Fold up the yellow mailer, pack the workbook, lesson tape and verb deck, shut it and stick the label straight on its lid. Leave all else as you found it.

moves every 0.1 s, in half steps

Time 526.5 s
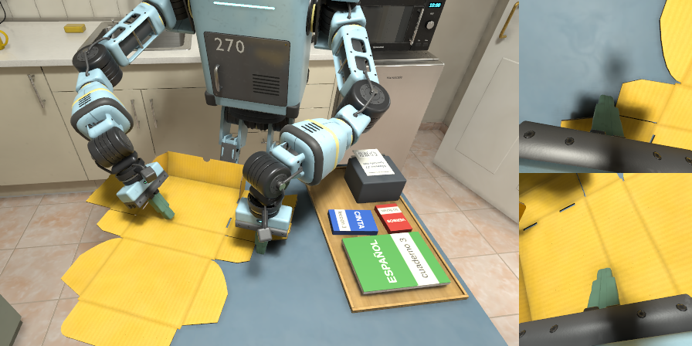C540 R450652386549586486459508409000e394588463 L507653361499600493403500524000e564589416

L480508502
L482508503
L486508503
hold
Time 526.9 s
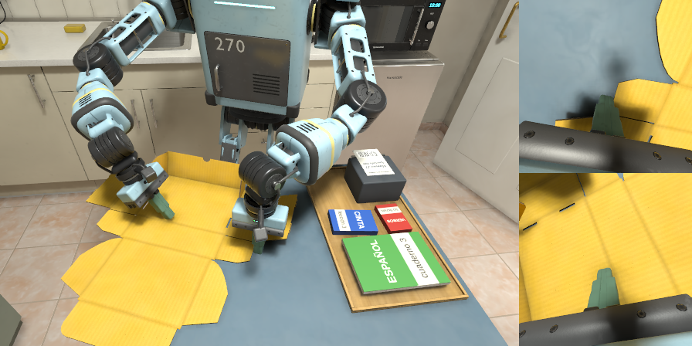C540 R450652386548586486459508409000e394588463 L505653361499600493403501524000e562589417

hold
L488498501502500504500
L486488501501500508500
L486472501503502516500
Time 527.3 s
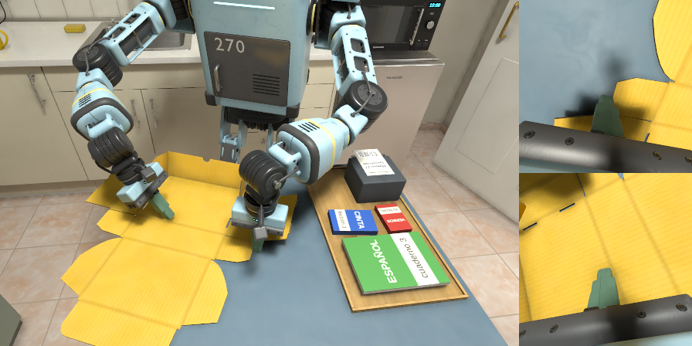C540 R450652386548586486459508409000e394588463 L505651361496600494403498524000e562589416

L480460502506502527500
L465452505511502541500
L449448510512504551500
L434462517511504541500
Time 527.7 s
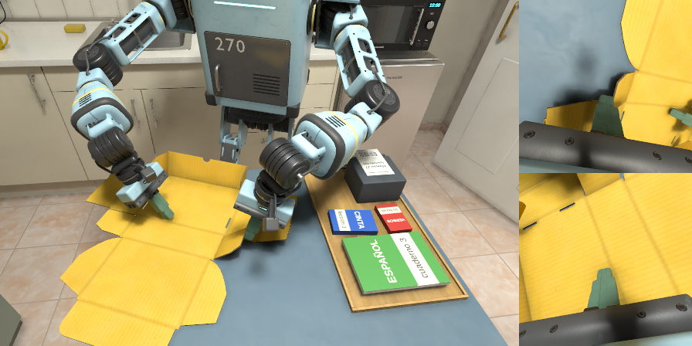C540 R449652386548587486459508409000e394588463 L498640363468595501408468525000e569589417

L426484518
L429498514497500484500
L435510515489498457500e403466486
L435528515488496455500
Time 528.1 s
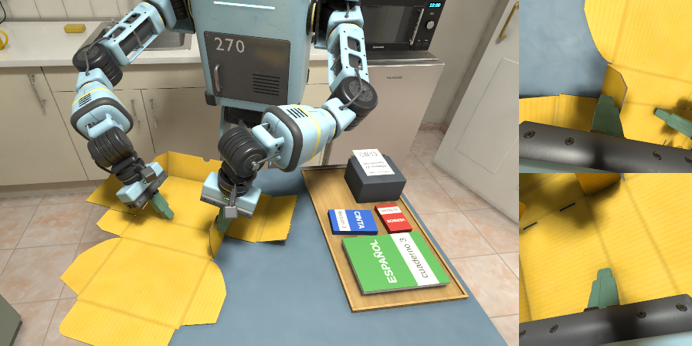C540 R449652386548586486459508409000e394588463 L481642367487599496404488525000e549585416

L435546515491498467500
L453554510496498478500
L474550504497498486500
L490530501
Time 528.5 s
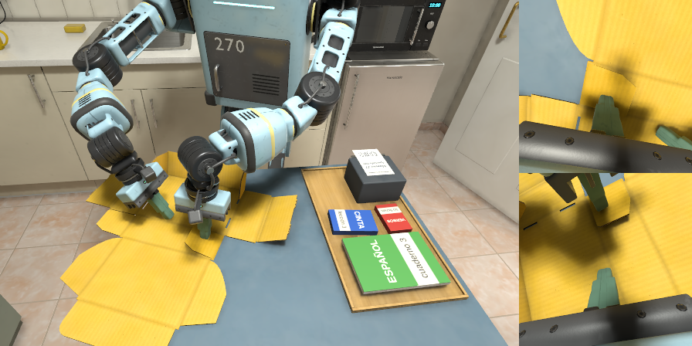C540 R449652386548586486459508409000e394588463 L474650369498600493403500524000e535586419

L498512500
hold
hold
L490484501500508498500
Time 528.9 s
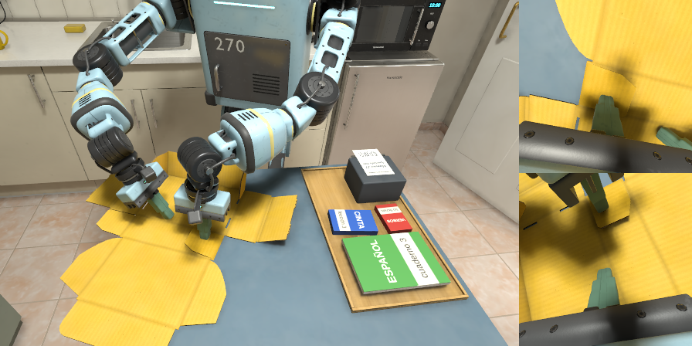C540 R449652386548586486459508409000e394588463 L474650369498600493403500525000e535586419

L483460507500520500500
L483450517501536508500
R502512502 L490460529505548512500
R492494505 L491476537507554517500e545502490
